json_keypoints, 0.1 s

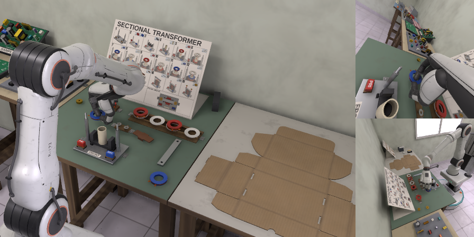R 578 114 42, 6 9 -99, 54 84 11, 0, tips 24 52 154, 26 80 157, 10 63 90, -14 59 81, -31 59 73. Base. Camera -444 -493 899, 77 24 -58, 33 -94 5
{"arm": {"points": [570.8, 103.4, 161.1, 572.3, 106.0, 40.7, 583.0, 122.7, 42.9], "thumb": [24.1, 51.8, 154.3], "index": [25.7, 80.1, 157.0], "middle": [9.6, 62.7, 89.9], "ring": [-13.7, 58.5, 80.7], "little": [-30.9, 58.9, 72.8]}, "base": [0.0, 0.0, 0.000]}

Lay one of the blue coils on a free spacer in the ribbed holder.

{"arm": {"points": [578.4, 86.5, 169.6, 580.1, 88.8, 49.2, 593.3, 103.7, 51.4], "thumb": [26.3, 68.6, 145.6], "index": [28.7, 64.2, 147.5], "middle": [9.6, 64.5, 88.4], "ring": [-14.2, 59.5, 80.3], "little": [-30.8, 59.8, 72.2]}}
